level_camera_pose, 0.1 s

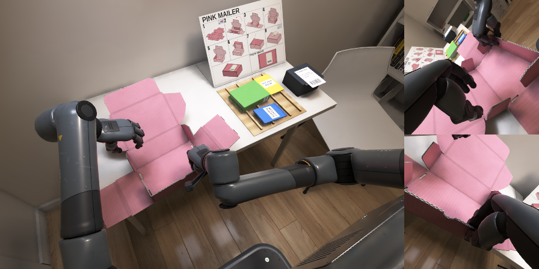R -18 665 337, -1 100 0, -46 0 89, 0, tips 16 38 123, 24 51 125, 6 53 123, -13 42 57. L -230 576 372, -8 98 18, -90 0 -43, 38, tips 17 -20 123, 26 -74 124, 6 -74 125, -15 -75 121. Base. Camera 1501, 0 81 59, 100 0 0
R496666334499600500454500589000t500500500i500500500m500500500r500500500 L443644343492598518410500457038t500500500i500500500m500500500r500500500 B500500500

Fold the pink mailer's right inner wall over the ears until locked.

R496666334499600500457500590000t505529486i499483492m500488493r500499500 L443644343492598518410500457039
